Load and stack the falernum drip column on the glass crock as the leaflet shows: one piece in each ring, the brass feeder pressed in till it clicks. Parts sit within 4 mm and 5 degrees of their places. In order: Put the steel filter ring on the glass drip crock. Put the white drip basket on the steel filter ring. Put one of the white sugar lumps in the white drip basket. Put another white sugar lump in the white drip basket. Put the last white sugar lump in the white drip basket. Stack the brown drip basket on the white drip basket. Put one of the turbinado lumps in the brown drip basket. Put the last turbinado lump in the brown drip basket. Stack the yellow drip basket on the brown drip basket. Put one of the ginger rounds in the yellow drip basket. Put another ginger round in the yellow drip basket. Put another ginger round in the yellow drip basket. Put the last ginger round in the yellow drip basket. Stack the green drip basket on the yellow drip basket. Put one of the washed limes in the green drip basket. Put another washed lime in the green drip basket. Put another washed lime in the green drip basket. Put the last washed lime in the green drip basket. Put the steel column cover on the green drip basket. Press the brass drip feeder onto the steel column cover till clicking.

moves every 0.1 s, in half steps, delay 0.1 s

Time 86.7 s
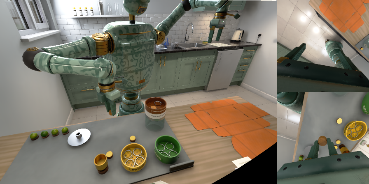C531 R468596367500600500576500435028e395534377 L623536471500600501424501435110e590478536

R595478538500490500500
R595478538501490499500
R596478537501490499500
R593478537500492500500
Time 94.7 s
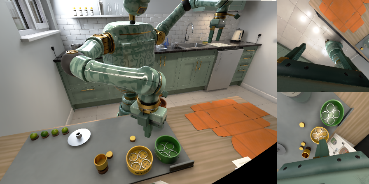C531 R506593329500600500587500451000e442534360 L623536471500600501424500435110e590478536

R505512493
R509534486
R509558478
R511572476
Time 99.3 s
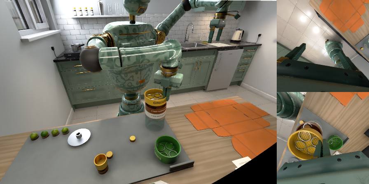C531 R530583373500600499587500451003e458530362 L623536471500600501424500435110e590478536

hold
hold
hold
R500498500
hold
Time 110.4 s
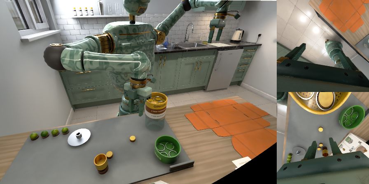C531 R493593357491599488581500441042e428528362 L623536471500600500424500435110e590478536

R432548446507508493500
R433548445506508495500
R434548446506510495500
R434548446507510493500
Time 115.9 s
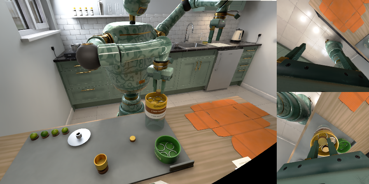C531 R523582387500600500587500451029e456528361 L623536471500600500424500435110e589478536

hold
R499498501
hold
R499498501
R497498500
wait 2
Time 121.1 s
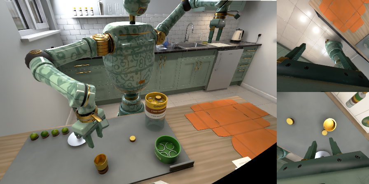C531 R454607332500600501458501409042e398536374 L623536471500600500424500435110e589478536

R499526499
hold
R500498500500500500500
hold
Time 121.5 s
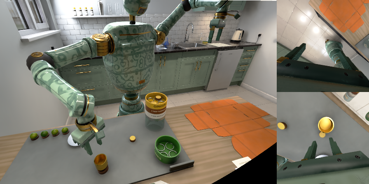C531 R453614331500600500451500413042e399538374 L623536471500600500424500435110e589478536

hold
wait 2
R501500501
hold
hold
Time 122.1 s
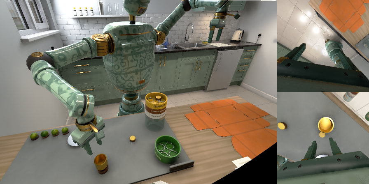C531 R453614331500600500451500413042e399538374 L623536471500600500424500435110e589478536

hold
R500522500
R501546501
R500560503
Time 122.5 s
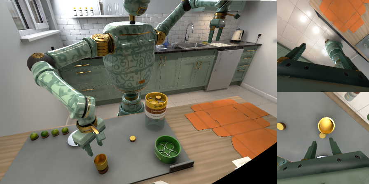C531 R453618331500600500451500413042e400538374 L623536471500600500424500435110e589478536

R500562503500500500497
R501552501
R500536500499500499497
R499518501
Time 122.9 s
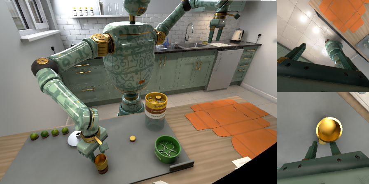C531 R453630331500600500451500413036e403543372 L623536471500600500424500435110e589478536

R499504501500500500497
hold
R500498500499500501497
hold
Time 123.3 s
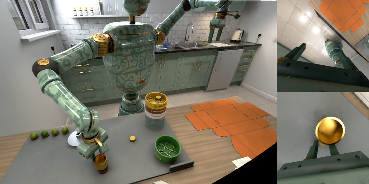C531 R453631331500600500451500413030e404544372 L623536471500600500424500435110e589478536

R499498501500500500497
hold
hold
hold
R500470500
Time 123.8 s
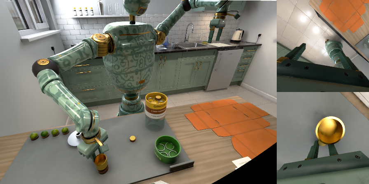C531 R453631331500600500451500413029e403544372 L623536471500600500424500435110e589478536

R500440500
R501414501
R504400504
R515396511
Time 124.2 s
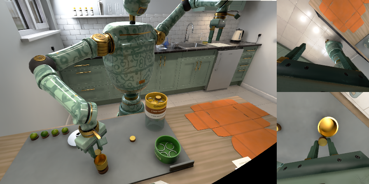C531 R453620331500600500451500413029e400540374 L623536471500600501424500435110e589478536

R528402518
R545414532e507478493
R563428542
R576448550
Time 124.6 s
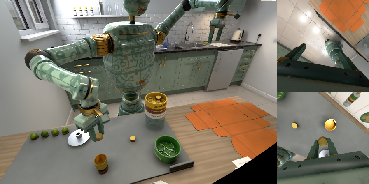C531 R459599335500600499451500413029e399534374 L623536471500600501424501435110e589478536

R584464556
R588472558
R588474558
R588474558501500499500
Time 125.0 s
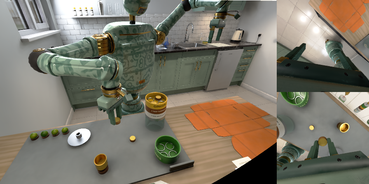C531 R477589347500600499451499413029e409533368 L623536471500600501424501435110e589478536

R588476558
R585476557
R585474557
R585474557
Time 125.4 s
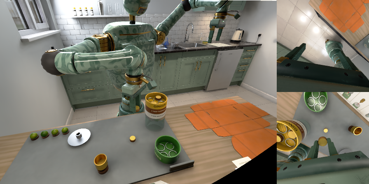C531 R497584359500600500451500413029e425533362 L623536471500600501424501435110e589478536

R587476559
R585482557
R581490553
R559506541
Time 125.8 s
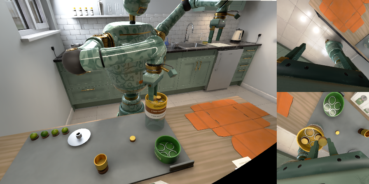C531 R516579372500600500451499413029e446531360 L623536471500600501424501435110e589478536

R536520524
R515516511
hold
hold
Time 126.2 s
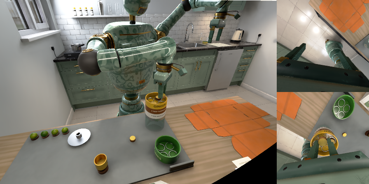C531 R526582378500600500451499413029e456533361 L623536471500600501424500435110e589478536

hold
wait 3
R497500500
hold
hold
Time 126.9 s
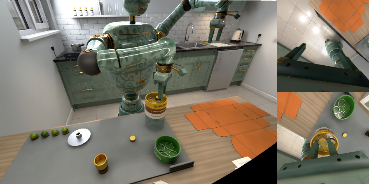C531 R526582378500600500451500413029e456533361 L623536471500600500424500435110e589478536

hold
R500516500
R501534499
R501536499
R500530500
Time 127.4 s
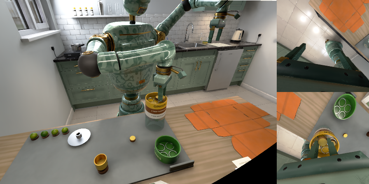C531 R526586377500600500451500413029e456535361 L623536471500600500424500435110e589478536

R499522501
R499518501
hold
R500502500500500500505
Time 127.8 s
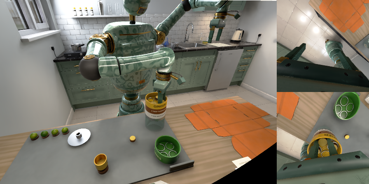C531 R526591377500600500451500413029e456539362 L623536471500600500424500435110e589478536

hold
hold
hold
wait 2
R499486501
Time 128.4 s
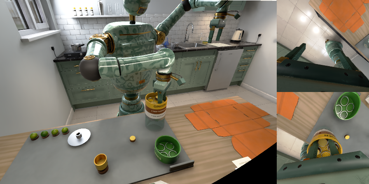C531 R526592377500600500451500413034e456539362 L623536471500600500424500435110e589478536

R499472501
R499460501
R496454498500500500508
R483458491
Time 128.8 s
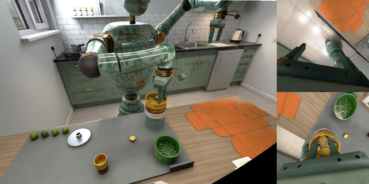C531 R526585377500600500451500413035e456536361 L623536471500600500424500435110e589478536

R468470480
R448490467
R428506454
R420514451
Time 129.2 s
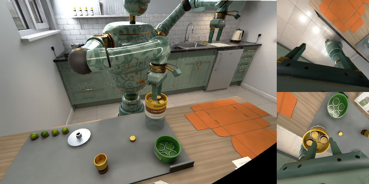C531 R517580372500600500451500413042e448532360 L623536471500600500424500435110e589478536

R420514451
R423514451
R427518456
R439538463
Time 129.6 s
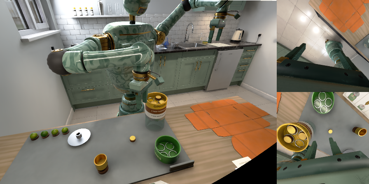C531 R499584361500600500451500413042e429533361 L623536471500600500424500435110e590478536

R453560470
R470578479
R483588491
R493590495
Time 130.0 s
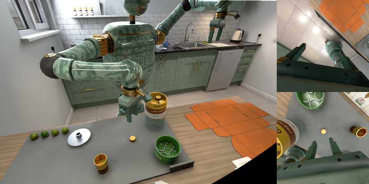C531 R490598356500600500451500413042e419537364 L623536471500600500424500435110e590478536

R499586499
R499568501
R499548501
R500522500
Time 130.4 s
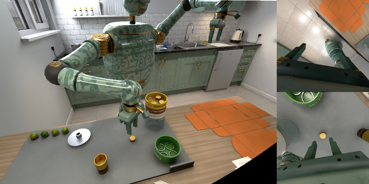C531 R490616355500600500451500413042e420545365 L623536471500600500424500435110e589478536

hold
hold
R500498503
hold
hold
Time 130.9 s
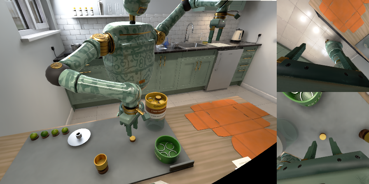C531 R490617355500600500451500413042e420546365 L623536471500600500424500435110e589478536

hold
R499518501
R499538501
R499548501
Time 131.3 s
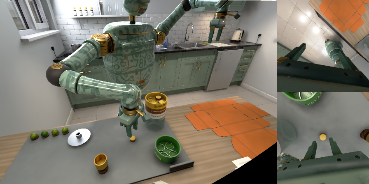C531 R490620356500600500451500413042e421547365 L623536471500600500424500435110e589478536

R499550501500500500497
R499542501
R500528503499500499497
R500514503
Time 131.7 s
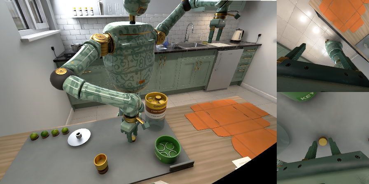C531 R489630356500600500451500413036e422551366 L623536471500600500424500435110e589478536

R500502500500502500497
hold
R500498500500500500497
hold
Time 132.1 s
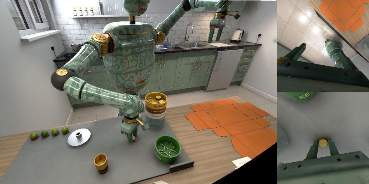C531 R490631356500600500451500413030e423552366 L623536471500600500424500435110e589478536

R499498501500500500497
hold
hold
R500500500500500500496
R500500500500500500509
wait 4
R500472500
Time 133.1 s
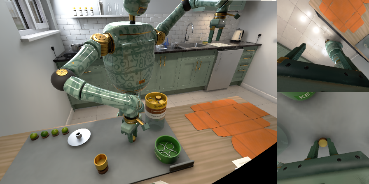C531 R490631356500600500451500413029e423552366 L623536471500600500424500435110e589478536

R500444500
R499420501
R499406501
R500398503
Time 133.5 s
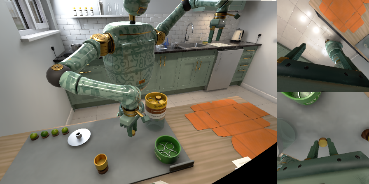C531 R490618356500600500451500413029e420547365 L623536471500600500424500435110e589478536

R501400504
R509402513
R519406523
R531416540
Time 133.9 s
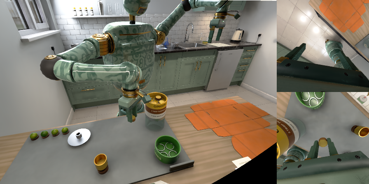C531 R491596358500600500451500413029e419539365 L623536471500600501424500435110e589478536

R543430553
R552448566
R558466572
R560478575
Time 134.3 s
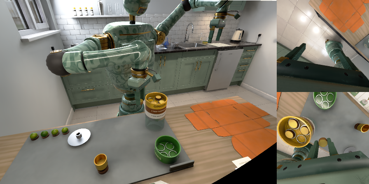C531 R501582370500600500451500413029e428533362 L623536471500600501424501435110e589478536

R559486573
R543502556
R527514535
R509512516
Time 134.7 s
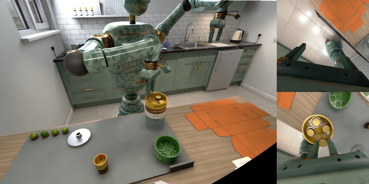C531 R512581383499600500450499413029e444533360 L623536471500600501424500435110e589478536

R501504504
hold
hold
hold
R499518501
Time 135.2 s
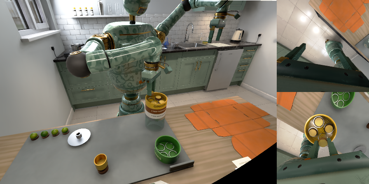C531 R513582385500600500451500413029e446535360 L623536471500600500424500435110e589478536

R499534501
R499536501
R499532501
R500524500
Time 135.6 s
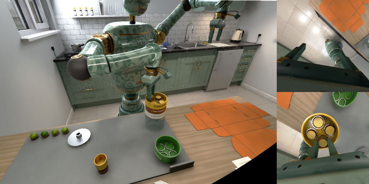C531 R513588385500600500451500413029e446538361 L623536471500600500424500435110e589478536

R500516500
R500508500
R499502501500500500510
R499502501500500500505
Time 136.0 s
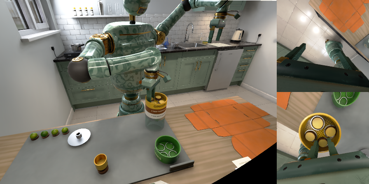C531 R513592385500600500451500413032e446540361 L623536471500600500424500435110e589478536

hold
R500500500
hold
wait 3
R499488501
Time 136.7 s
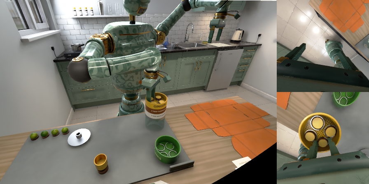C531 R513592385500600500451500413034e446540361 L623536471500600500424500435110e589478536

R499474501
R500460500
R500454497500498500492
R502456482
